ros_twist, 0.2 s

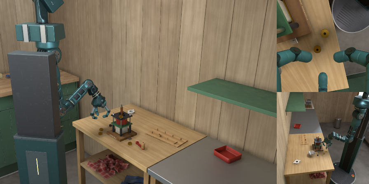R 322 -211 965, 1 -1 -100, -5 100 -1, 45, tips 0 -31 137, 26 15 136, -27 16 136. Base. Camera -1406 -672 1766, 94 11 -33, 12 -99 2

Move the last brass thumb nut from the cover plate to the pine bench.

twist: {linear: {x: -0.095, y: -0.114, z: 0.158}, angular: {x: 0.00, y: 0.00, z: 0.00}}
gripper: {position: 0.046}
thumb: {thumb_x: 0.000, thumb_y: 0.000, thumb_z: 0.000}
index: {index_x: 0.000, index_y: 0.000, index_z: 0.000}
middle: {middle_x: 0.000, middle_y: 0.000, middle_z: 0.000}
cmd_vel: {linear: {x: 0.000, y: 0.000}, angular: {z: 0.00}}
